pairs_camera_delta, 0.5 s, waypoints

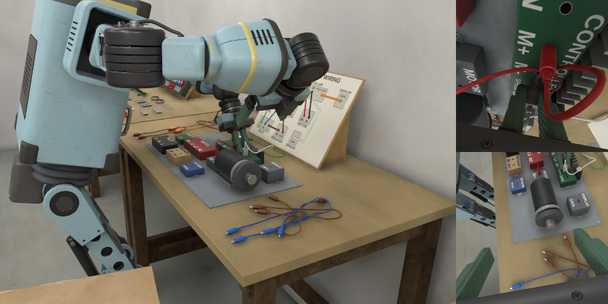R 77 -78 950, -32 45 83, 89 -16 43, 100. L 50 -10 1364, 27 95 -17, 88 -17 43, 16. Base. Camera 518, 0 -94 -35

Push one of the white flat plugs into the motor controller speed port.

R: position x=+2 y=+1 z=+0 rotation rx=+0.0 ry=+0.0 rz=+0.1 | L: position x=+1 y=+1 z=+0 rotation rx=+0.0 ry=-0.1 rz=+0.2 grip=-15 | base forward=+0 left=+0 turn_left=+0.0
